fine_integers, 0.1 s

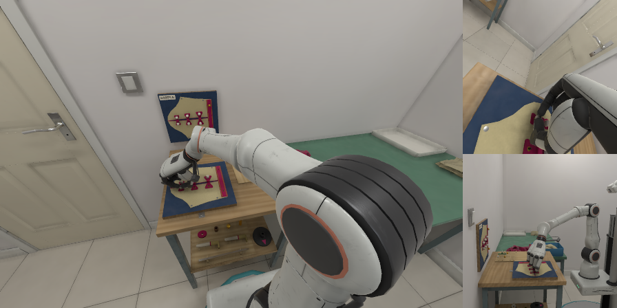R 523 242 32, 16 -5 -98, 28 96 0, 0, tips 25 52 155, 26 80 157, 9 64 89, -14 61 80, -31 59 73. Base. Head -14 37. Camera 26 136 553, 78 -19 -60, -24 -97 0
52331,24239,3233,4229,29392,-441,0,2460,5242,15529,2576,7974,15717,935,6414,8940,-1407,6053,7987,-3118,5918,7287,0,0,0,-2376,6381

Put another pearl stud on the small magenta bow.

52375,24210,3080,4232,29385,-435,40,2647,6510,14903,2781,6859,15098,936,6418,8934,-1424,6063,7993,-3026,5868,7346,-2,6,0,-2369,6385
